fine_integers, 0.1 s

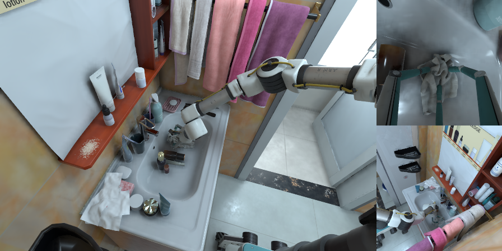R 632 -429 25, 37 -38 -85, -32 -91 26, 56, tips 0 -34 199, 30 17 199, -29 17 199. Base. Camera 453 211 895, 13 -65 -75, -96 -27 6
63215,-42933,2513,27100,-3645,6203,5585,0,-3435,19927,3007,1716,19949,-2943,1702,19941,0,0,0

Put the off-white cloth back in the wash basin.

63546,-43261,1994,27103,-3631,6274,5628,0,-3449,19927,3012,1728,19943,-3011,1749,19948,3,0,0
